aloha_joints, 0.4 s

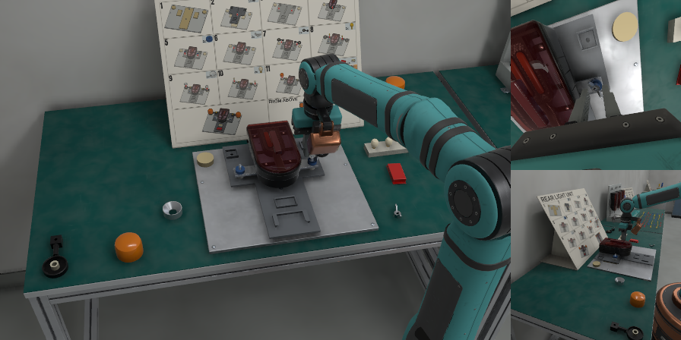R joints -9 -5 113 0 72 -166, 583 88 83, 0 0 -100, -8 -100 0, 24. Base. Camera -447 483 1035, 71 -17 -68, -23 -97 1
[-0.165, -0.090, 1.978, 0.004, 1.250, -2.895, 0.22, 0.000, 0.000, 0.000]

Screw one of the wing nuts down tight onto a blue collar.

[-0.164, -0.086, 1.989, 0.003, 1.237, -2.936, 0.00, 0.000, 0.000, 0.000]
